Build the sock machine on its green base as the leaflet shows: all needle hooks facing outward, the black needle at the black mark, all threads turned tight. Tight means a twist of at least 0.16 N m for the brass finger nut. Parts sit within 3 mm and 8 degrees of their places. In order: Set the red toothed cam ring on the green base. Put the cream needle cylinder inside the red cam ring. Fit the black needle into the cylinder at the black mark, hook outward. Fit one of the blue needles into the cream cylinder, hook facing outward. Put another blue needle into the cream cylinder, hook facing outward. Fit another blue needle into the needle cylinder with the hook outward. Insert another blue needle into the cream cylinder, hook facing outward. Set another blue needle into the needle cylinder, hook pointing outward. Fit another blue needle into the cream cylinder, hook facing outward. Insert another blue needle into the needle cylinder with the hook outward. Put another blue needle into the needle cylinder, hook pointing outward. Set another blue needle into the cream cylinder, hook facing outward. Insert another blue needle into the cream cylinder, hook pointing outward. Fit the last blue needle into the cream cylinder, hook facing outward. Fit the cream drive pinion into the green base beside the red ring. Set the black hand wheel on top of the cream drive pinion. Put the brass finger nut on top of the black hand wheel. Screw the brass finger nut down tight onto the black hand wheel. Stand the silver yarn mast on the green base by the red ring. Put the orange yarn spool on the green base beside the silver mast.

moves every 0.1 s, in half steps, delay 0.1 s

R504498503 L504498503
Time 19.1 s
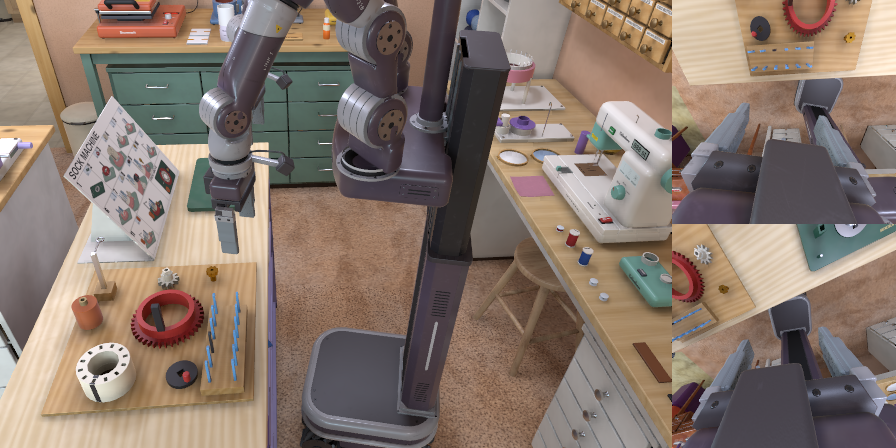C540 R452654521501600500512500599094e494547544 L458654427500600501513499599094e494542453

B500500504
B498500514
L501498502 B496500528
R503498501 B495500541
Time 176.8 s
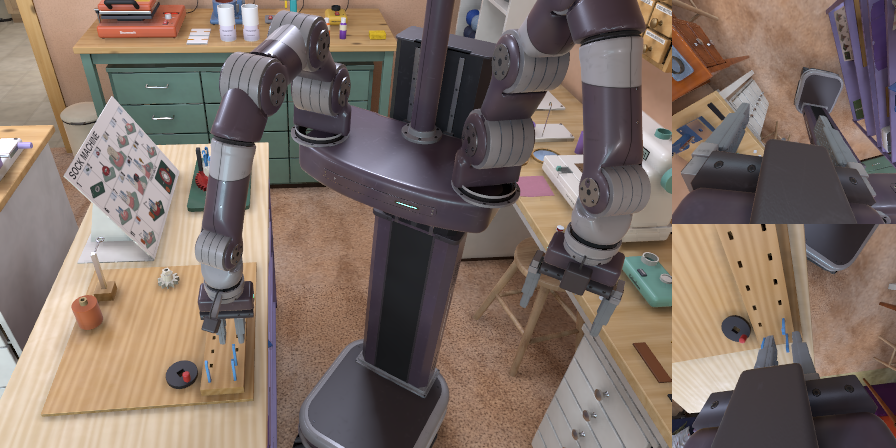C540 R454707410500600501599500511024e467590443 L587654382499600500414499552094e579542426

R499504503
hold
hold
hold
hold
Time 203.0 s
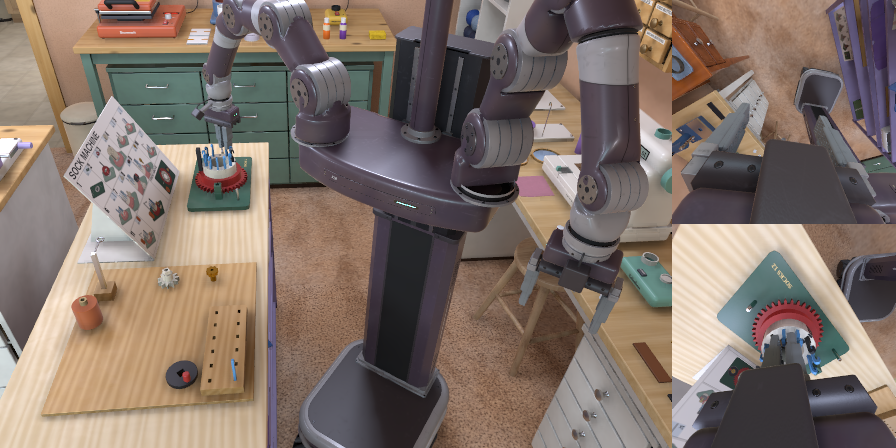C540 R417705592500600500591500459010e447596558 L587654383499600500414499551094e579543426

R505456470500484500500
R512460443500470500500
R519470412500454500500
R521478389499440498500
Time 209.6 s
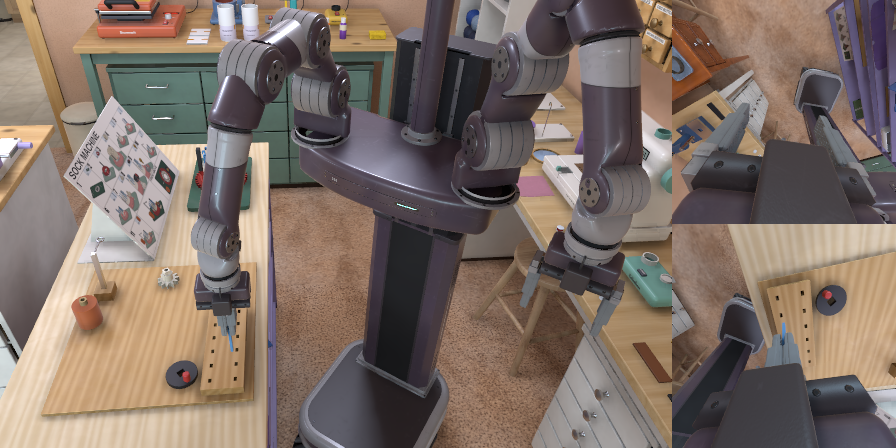C540 R452701415500600499401500488004e467586445 L588654382499600501414499551094e579543426

R470470633
R468472634
R468474634
R468476634503502501500
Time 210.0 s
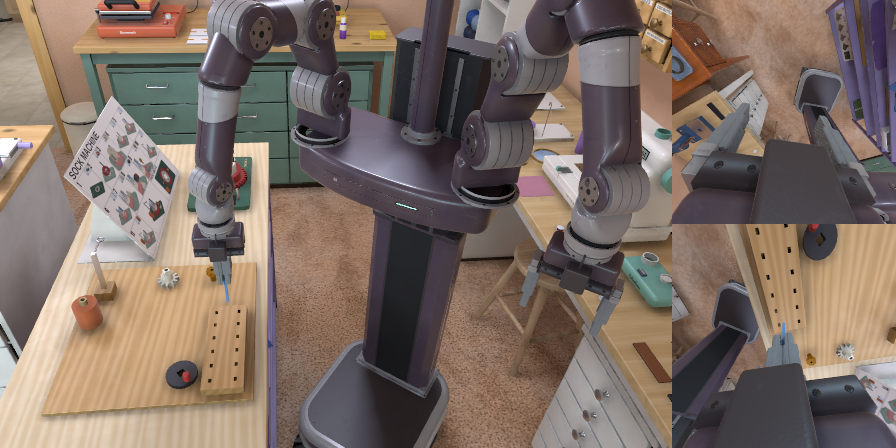C540 R445694442501600499401500488004e461574461 L587654382499600500414499551094e579543426

R469478636
R470478638
R470478638
R468480639
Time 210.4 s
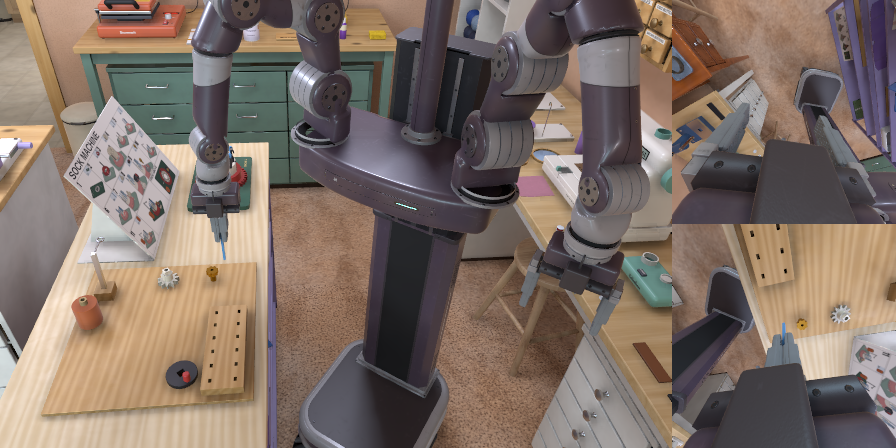C540 R439690470500600498401500489004e456567479 L587654382499600500414499551094e579543426

R468480639
R470482638
R470482638
R468482639
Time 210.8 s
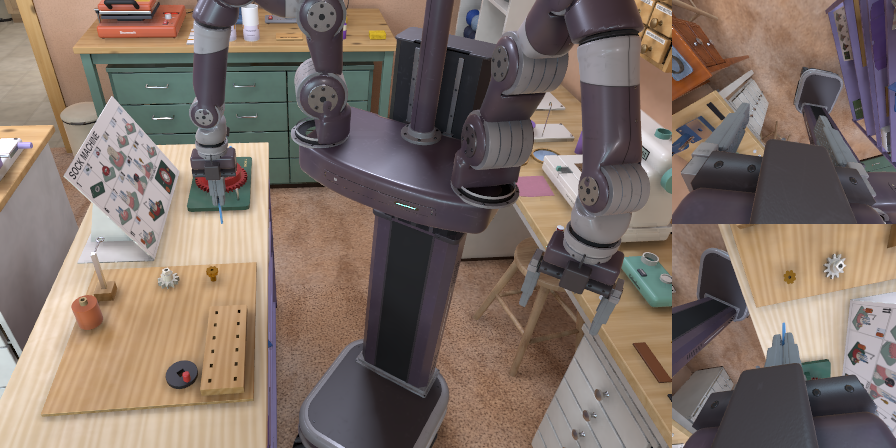C540 R433686498500600498401500489004e454563498 L587654383499600500414499551094e579543426

R468484639
R471486639
R473488639
R470488638504502500500
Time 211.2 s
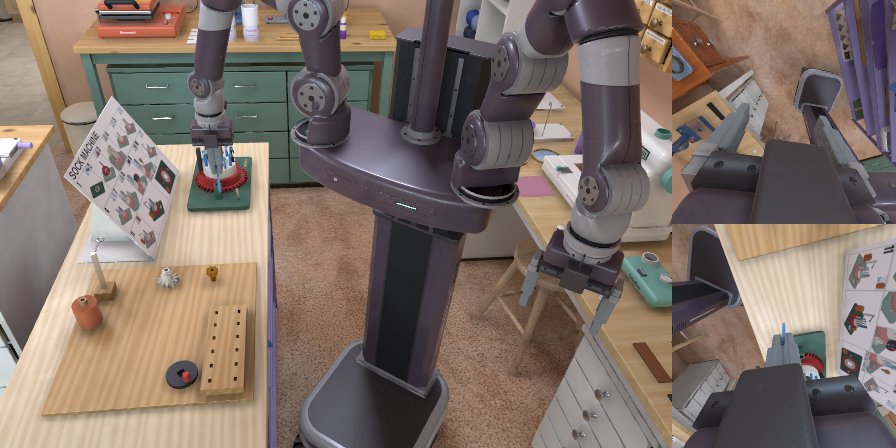C540 R427683526500600498401500489004e453562516 L587654383499600500414499551094e579543426

R468490639
R470494638
R472498637
R471502635504500500500
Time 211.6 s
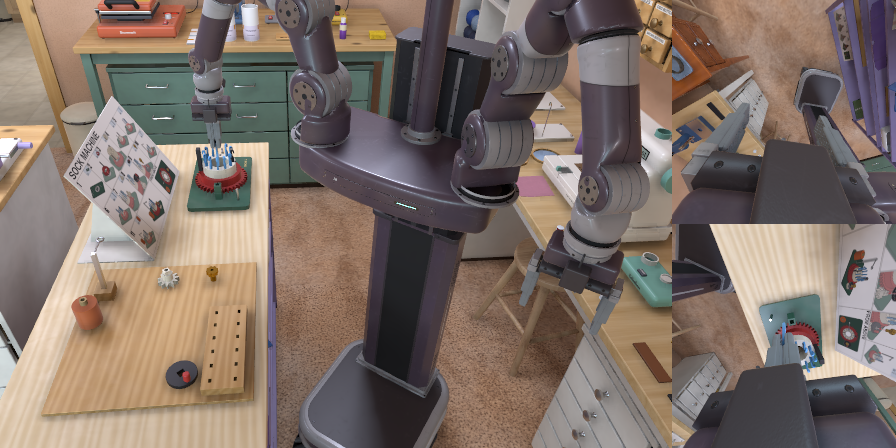C540 R420681554500600498401500490004e452566531 L587654383499600500414499551094e579543426

R471508635
R470520633
R471532626
R480550595
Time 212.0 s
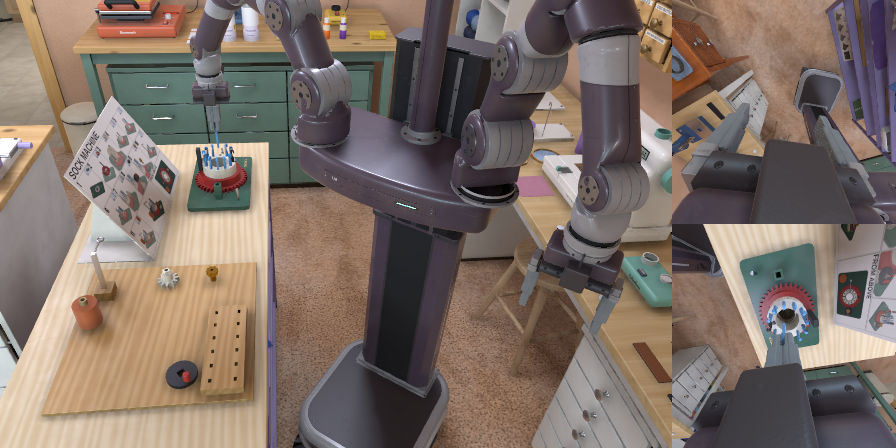C540 R414684582500600499401500490004e449576546 L587654383499600500414499551094e579543426

R489560563
R495552530
R498534510
R500516500
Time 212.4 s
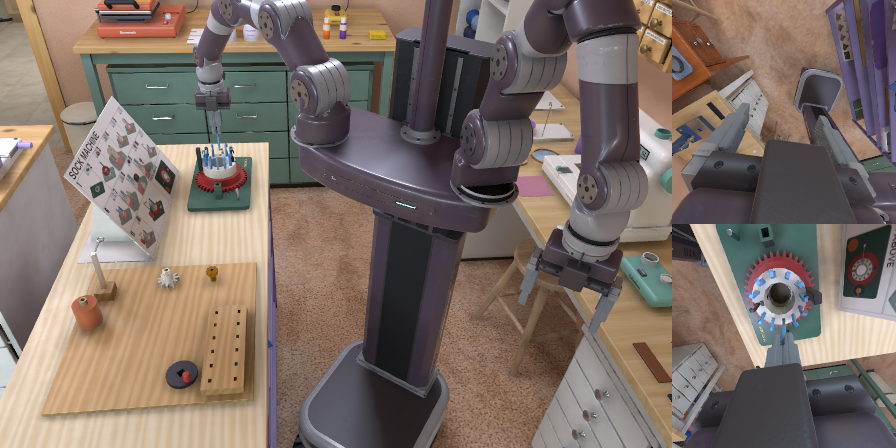C540 R411694593500600499401500490004e446590555 L587654383499600500414499551094e579543426

hold
hold
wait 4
R503498496
hold
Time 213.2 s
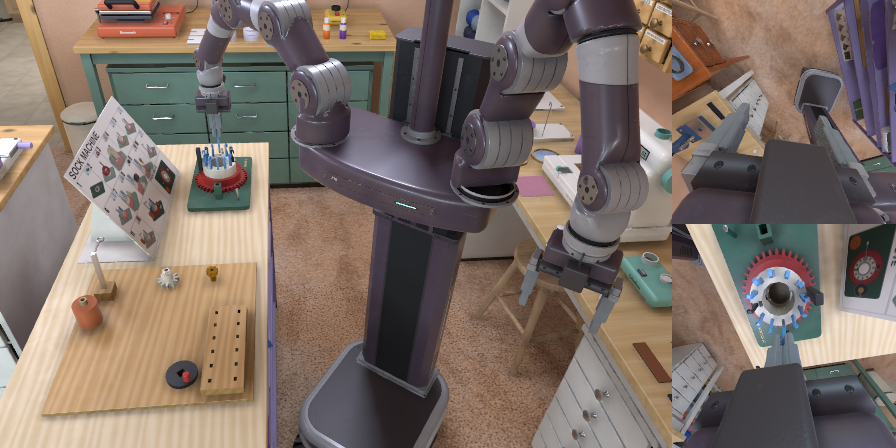C540 R411696593500600500401500490004e446592556 L587654383499600500414499551094e579543426

hold
R501498497
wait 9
R501500497
R501504497
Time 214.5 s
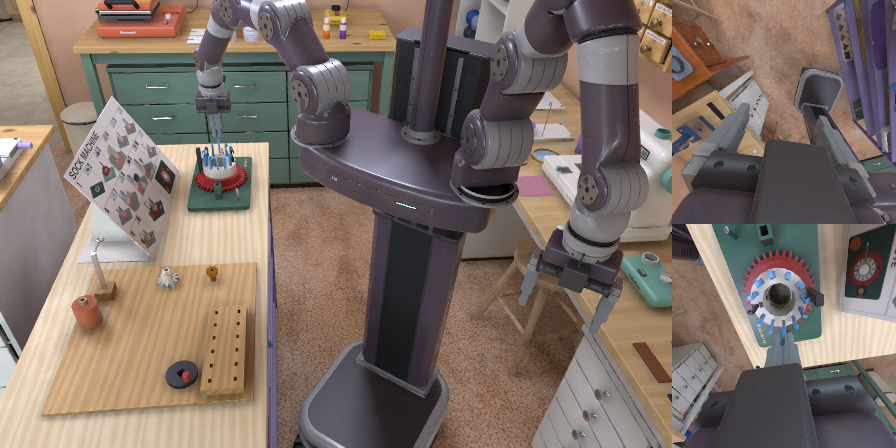C540 R412696593500600500401500490004e446592556 L587654383499600500414499551094e579543426

R501508497
R502508499
R502508499
R503510496
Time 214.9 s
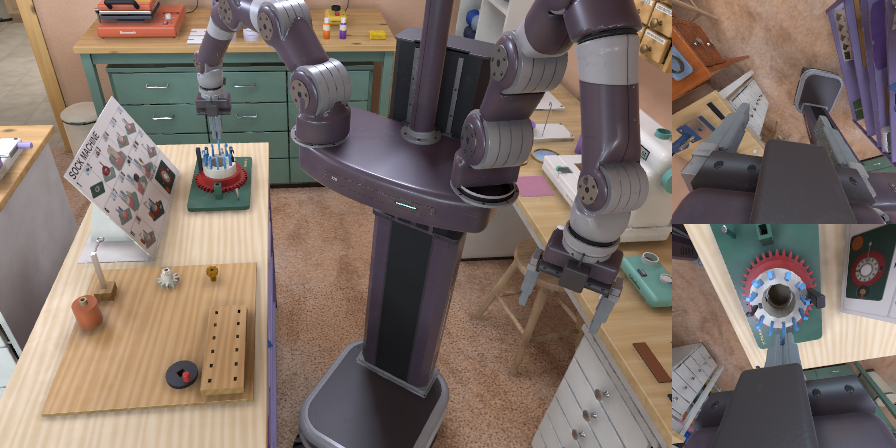C540 R411698593500600500401500490004e445593556 L587654383499600500414499551094e579543426

R503510496
R501514497
R500510500
R500508500
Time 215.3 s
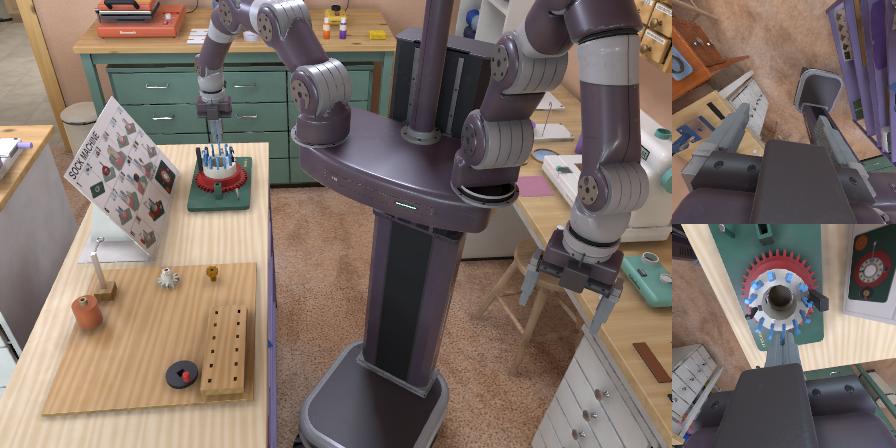C540 R412700593500600500401500490004e445595556 L587654383499600500414499551094e579543426

R502508499
R502508499
R502508499
R501508497
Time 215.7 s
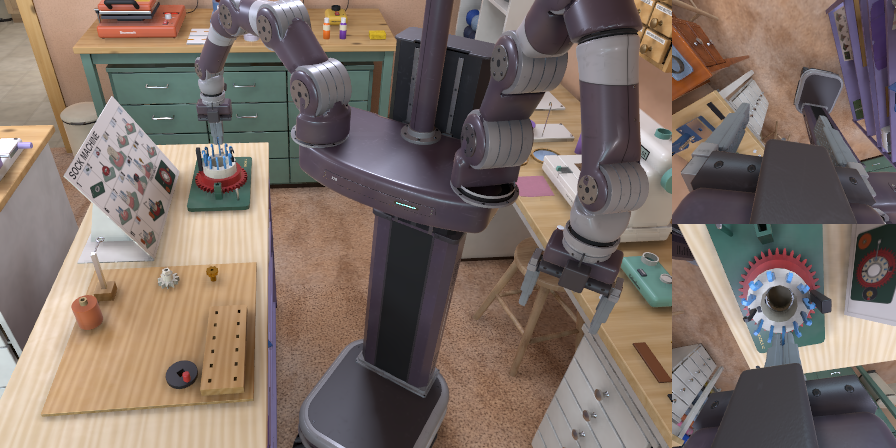C540 R412702593500600500401500490004e445596557 L587654383499600500414499551094e579543426

R501508497
R501508497
R502510499
R502510499
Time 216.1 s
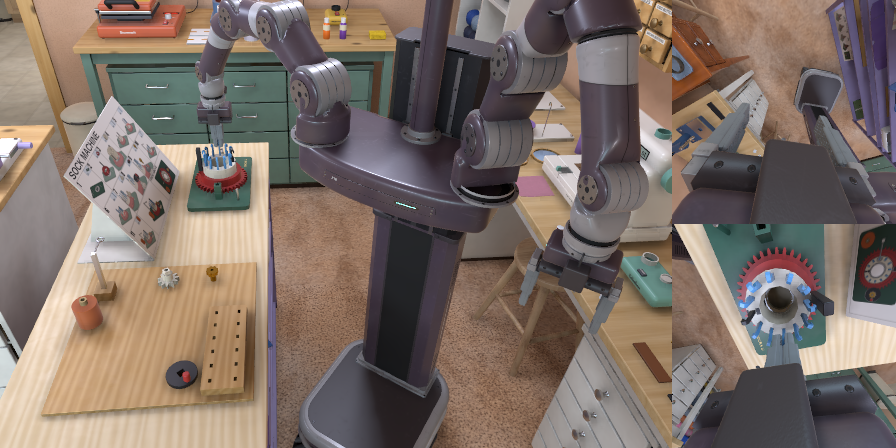C540 R412705593500600500401500490004e444598557 L587654383499600500414499551094e579543426

R502508499
R501508497
R501508497
R501506497
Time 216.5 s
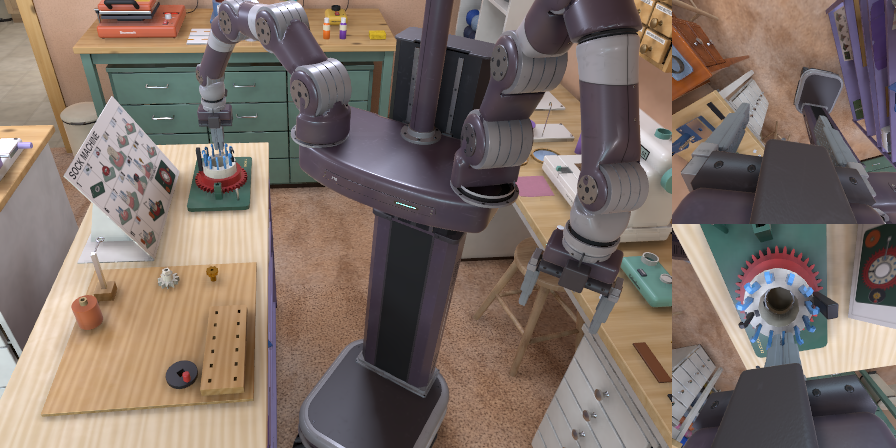C540 R412707593500600500401500490004e444600557 L587654383499600500414499551094e579543426

hold
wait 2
R500498500
hold
hold
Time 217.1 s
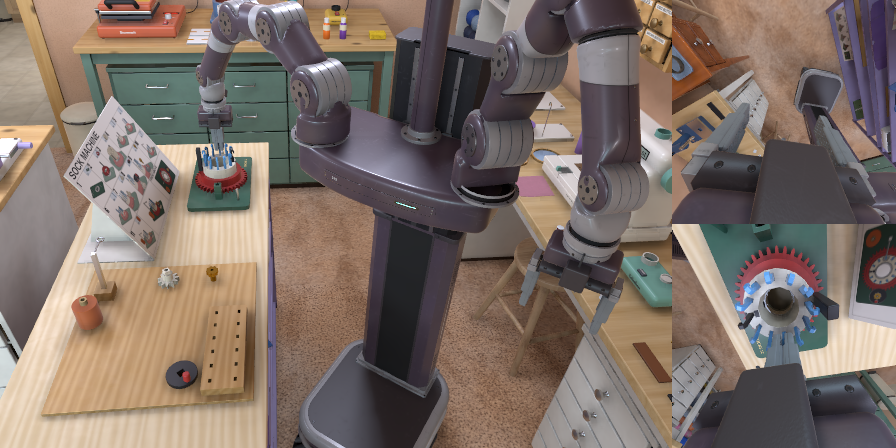C540 R412707593500600500401500490004e444600557 L587654383499600500414499551094e579543426

hold
R501498497500500500510
R501498497500500500506
hold
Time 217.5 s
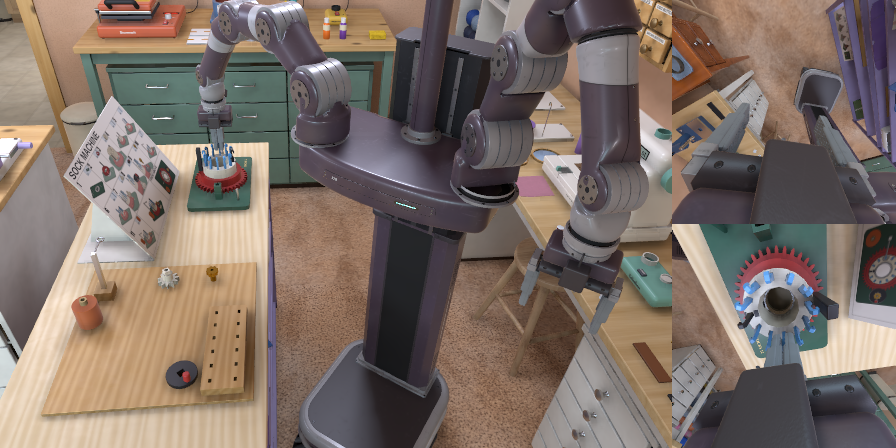C540 R412707593500600500401500490014e444600558 L587654383499600500414499551094e579543426

hold
hold
R502494499
R502486499
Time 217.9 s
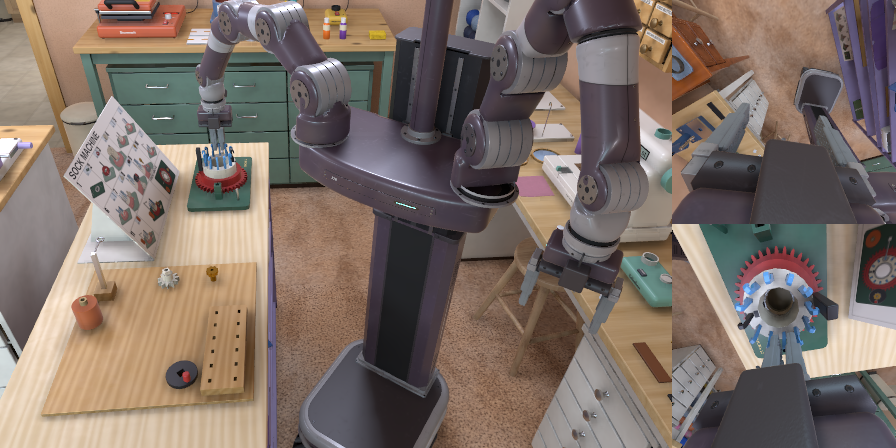C540 R412707593500600500401500490010e444600557 L587654383499600500414499551094e579543426

R502472499
R501458497
R499452480500498500500
R497456454500494500500
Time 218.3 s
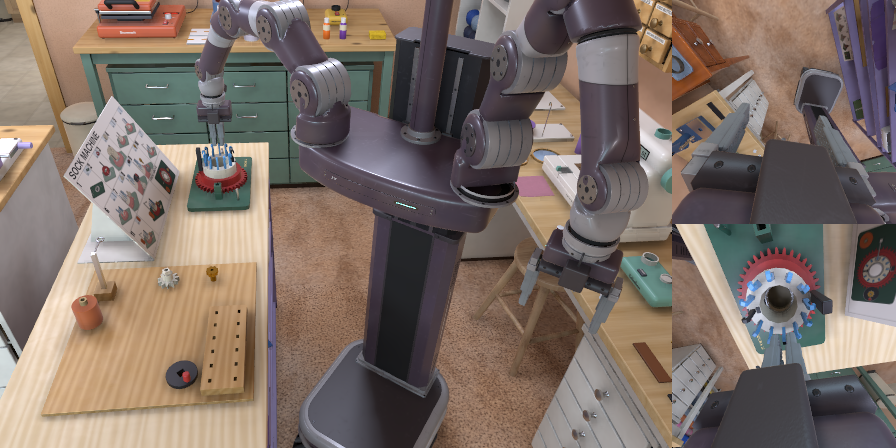C540 R412702593500600500401500490010e445596557 L587654383499600500414499551094e579543426

R494468420499490498500
R492482390499486498500
R491494373500486500500
R491500368500486500516
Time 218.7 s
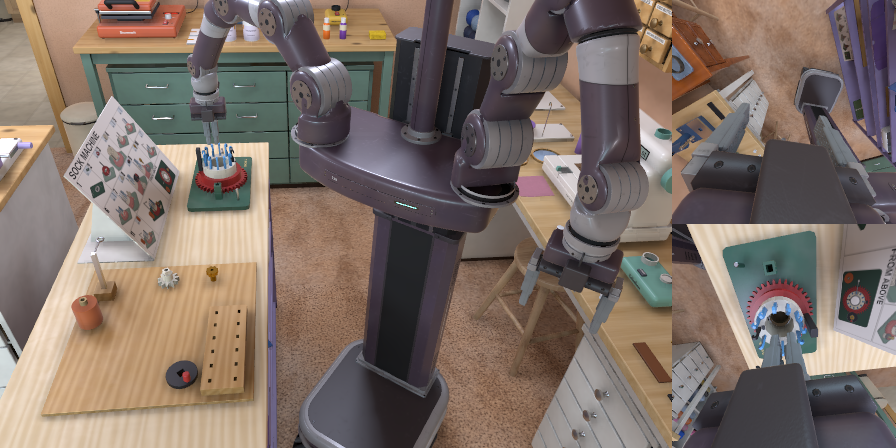C540 R410695578500600500401500483010e443586548 L587654383499600500414499551094e579543426

R492506368497484499500
R491510366497484499500
R491512368498484501500
R492512368498484501500
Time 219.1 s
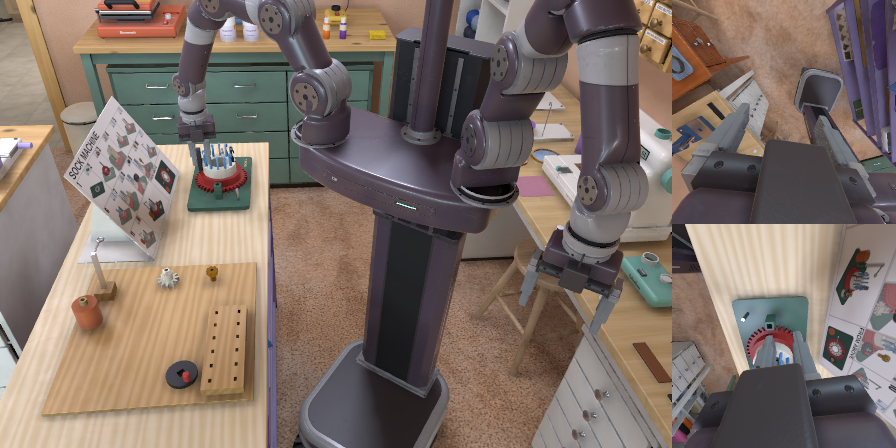C540 R408697550501600501404501473026e439580533 L587654383499600500414499551094e579543426

R492514368497484499500
R491516366497484499500
R491518368498484501500
R491520368496484502500
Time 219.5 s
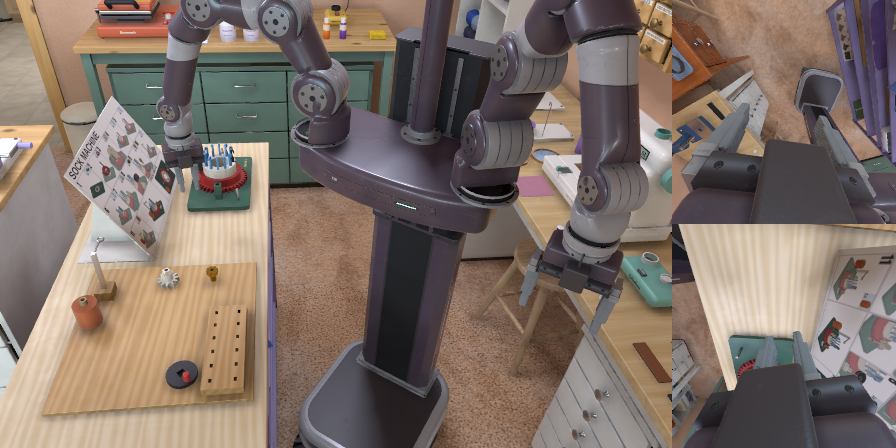C540 R406700523501600501408501462026e435580516 L587654383499600500414499551094e579543426

R492522368496484500500
R491522370498486501500
R492528372498486501500
R493534374496486502500
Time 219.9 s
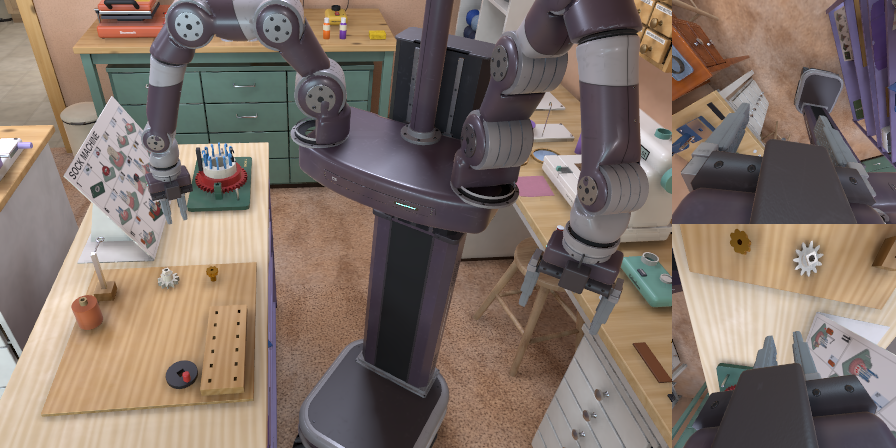C540 R404704496501600501412501452026e431584498 L587654383499600500414499551094e579543426

R494542394496488500500
R495546422497490499500
R497542454498494501500
R500534482
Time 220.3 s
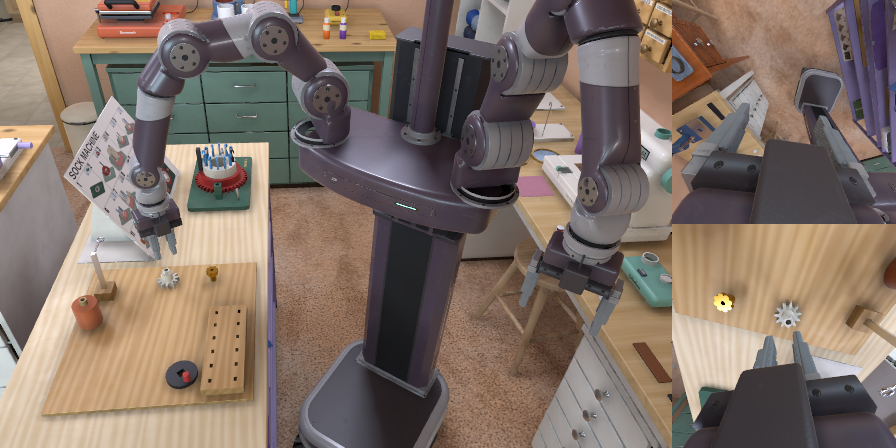C540 R402713474501600501417501444026e429593483 L587654382499600500414499552094e579543426

R501520497
R503508501
hold
hold
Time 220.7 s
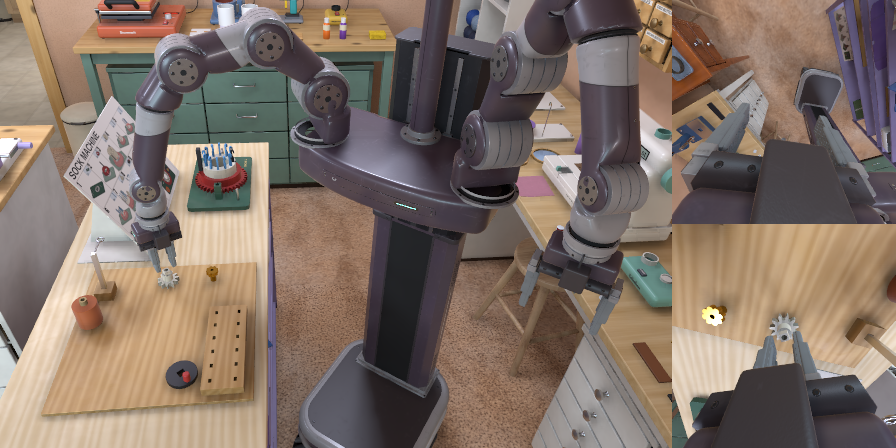C540 R402718472500600501418501443026e428597481 L587654383499600500414499551094e579543426

hold
hold
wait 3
R502498504
hold
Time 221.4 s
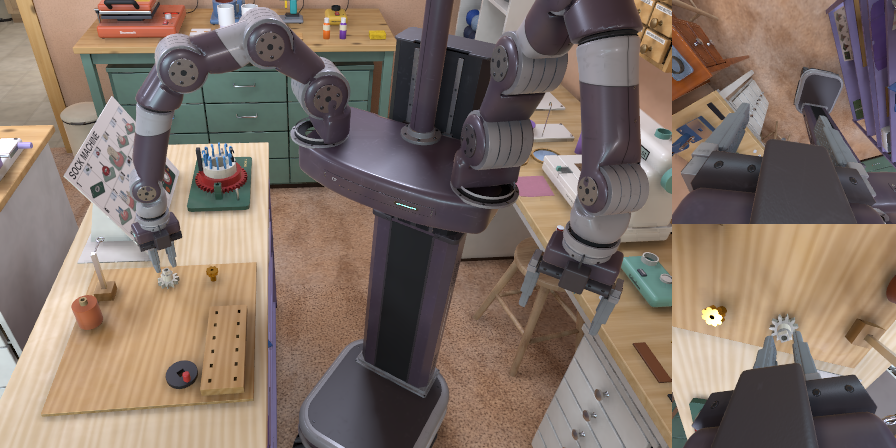C540 R402718471500600500418500443026e428597481 L587654383499600500414499551094e579543426

hold
R501498502500490500500
R501502502500482500500
R501510502500480500500
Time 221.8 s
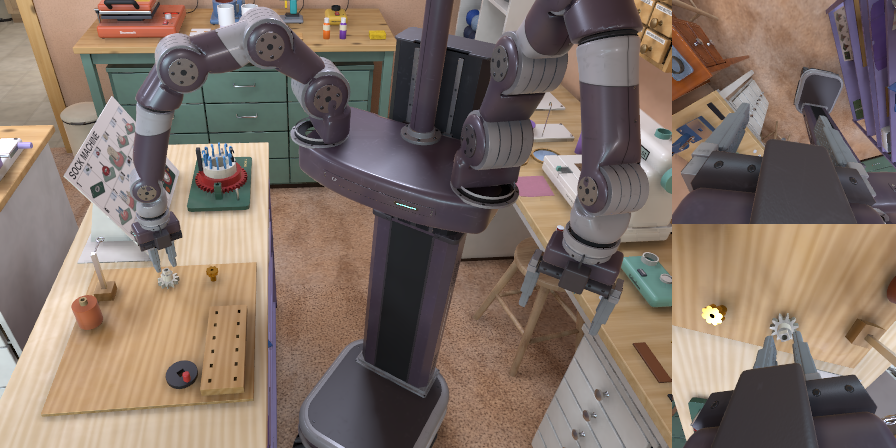C540 R402718472500600500419500441026e428597481 L587654383499600500414499551094e579543426

R501518502498484501500
R501520502498490501500
R501516502
R501508502500500500500
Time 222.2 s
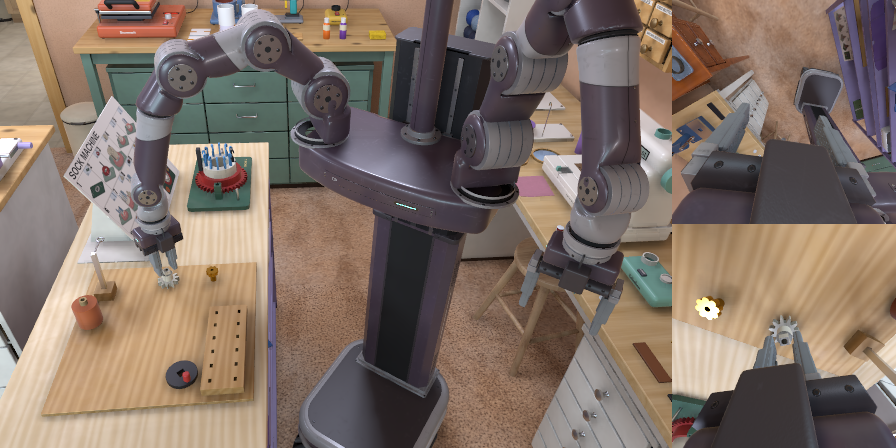C540 R402721472500600500427500432026e427600481 L587654382499600500414499551094e579543426

R501500502500500500474
hold
hold
hold
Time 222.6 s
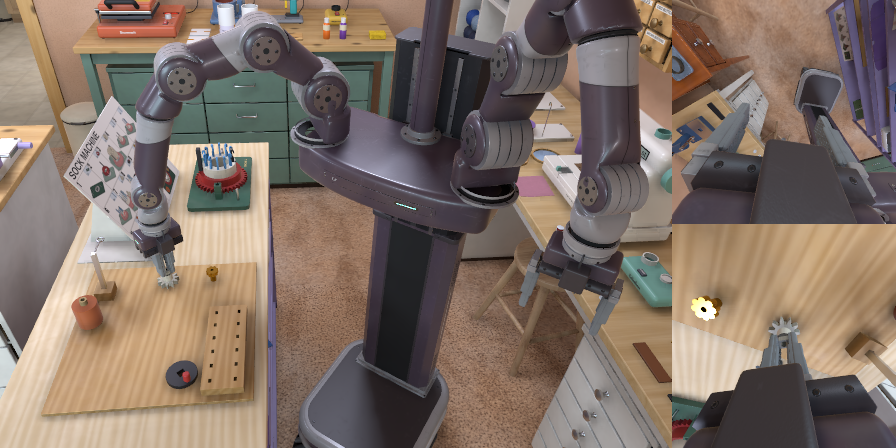C540 R402722472500600500427500432013e427601481 L587654383499600500414499551094e579543426

hold
R501488502
R503474505500504500500
R504456527500522500500
R504444554500542500500
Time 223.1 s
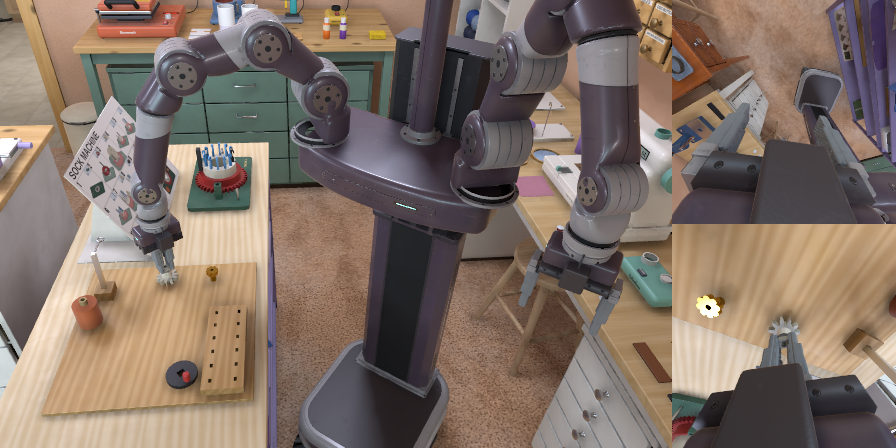C540 R402719473500600500425500434013e428599482 L587654382499600500414499551094e579543426

R504444581500562500500
R505450600501576497500
R507456608501584497500
R508458610502588499500
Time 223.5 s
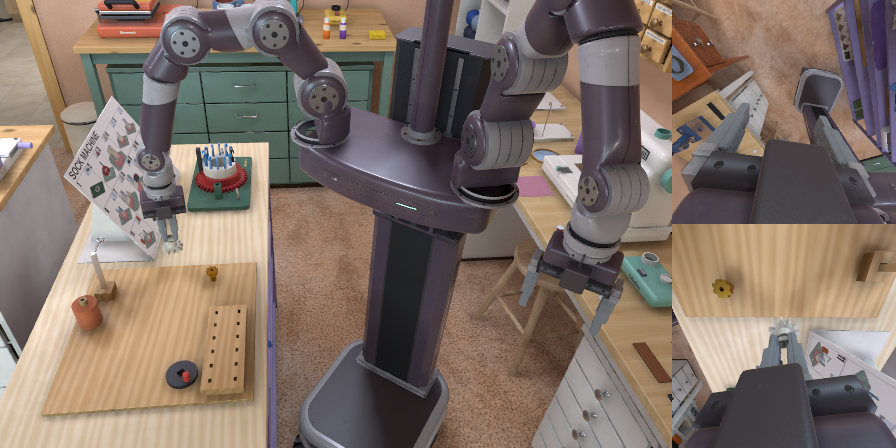C540 R403708490500600499403500476013e429588493 L587654383499600500414499551094e579543426

R508462610502588499500
R509464612502586499500
R507466613502586499500
R507466613502588499500
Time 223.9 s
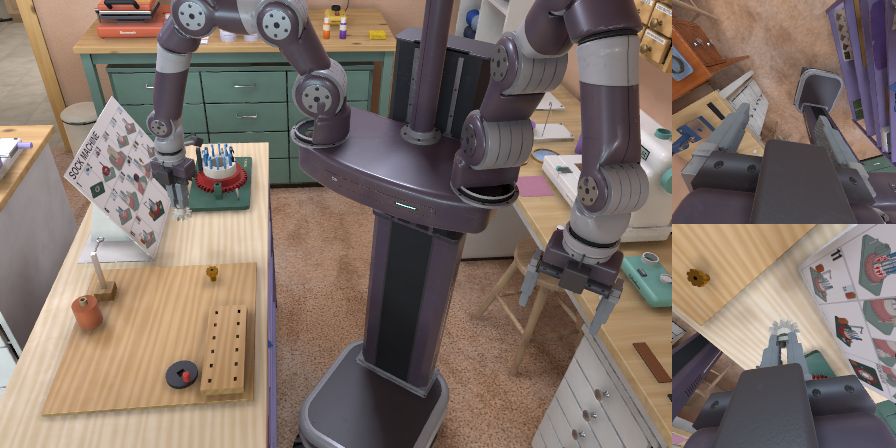C540 R404700513500600499408500538013e433581509 L587654383499600500414499551094e579543426

R509468612502588499500
R509468612502588499500
R506470611502588499500
R507470613502590499500
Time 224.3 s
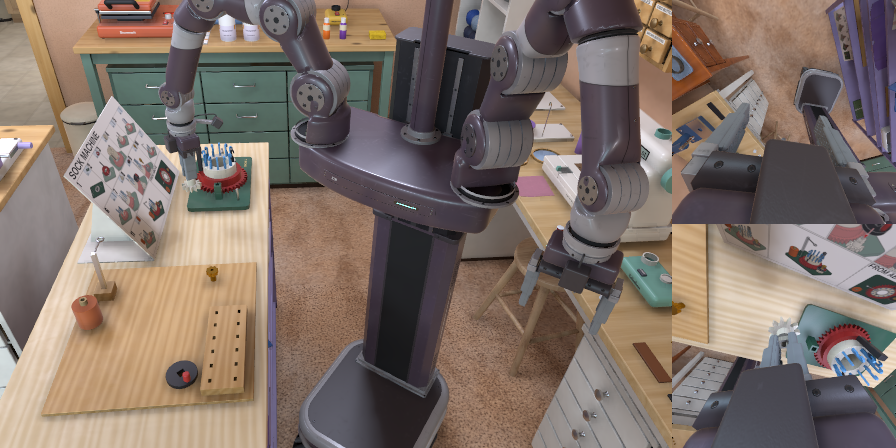C540 R406694536499600499449500586013e438577523 L587654383499600500414499551094e579543426

R509472612501588497500
R507474613502588499500
R507478613502588499500
R507482613502590499500
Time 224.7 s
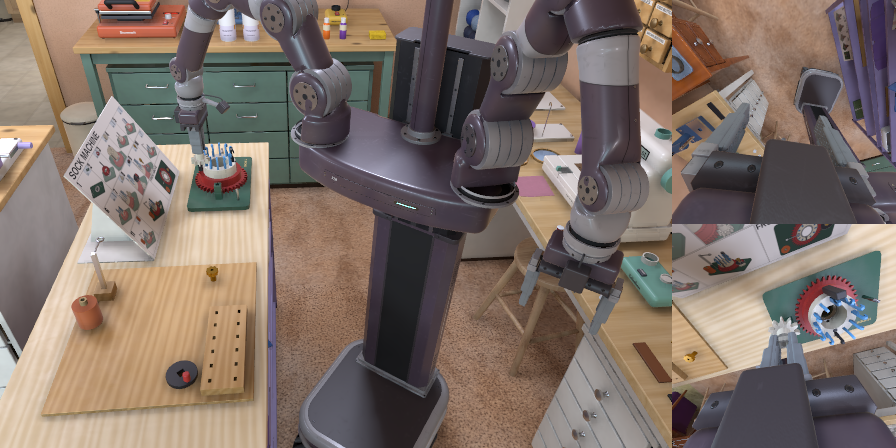C540 R407688559500600499511501599013e442576535 L587654383499600500414499551094e579543426

R507486613502590499500
R507492613502590499500
R509500612503590501500
R509510612503588501500
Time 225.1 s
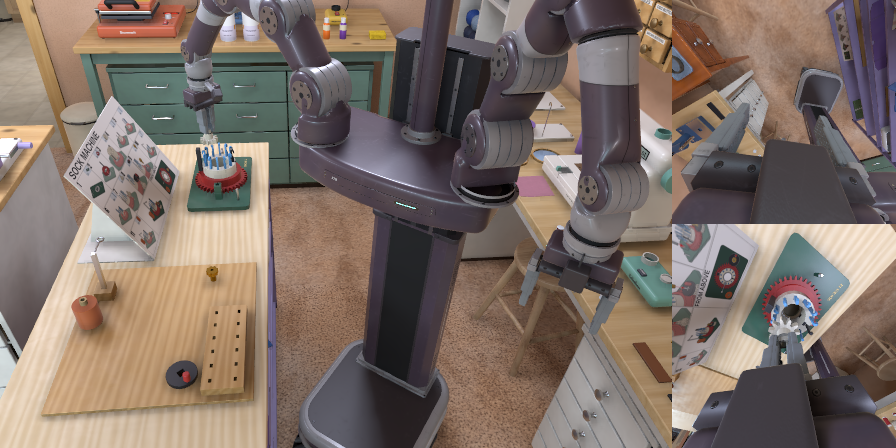C540 R408686583501600499569500573013e445581547 L587654383499600500414499551094e579543426

R507532608503586501500
R506554598503578501500
R507570568503556501500
R505574538503532501500
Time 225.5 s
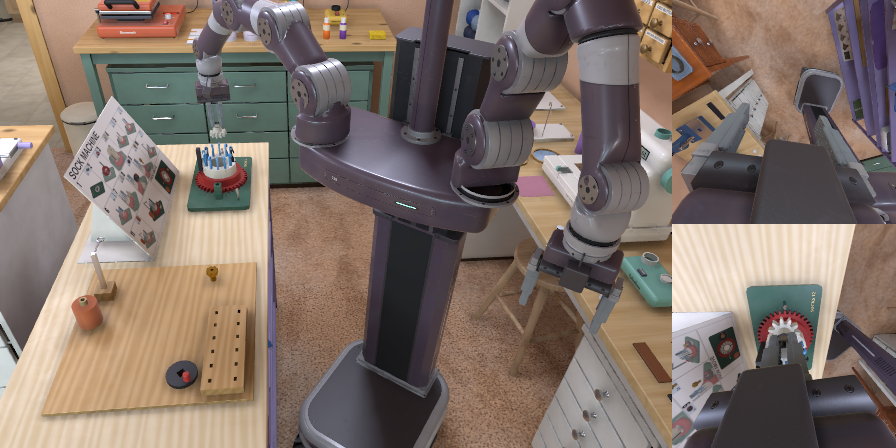C540 R410694604501600499597500522013e446595560 L587654383499600500414499551094e579543426

R502558513503514501500
R501538502
hold
R502504499
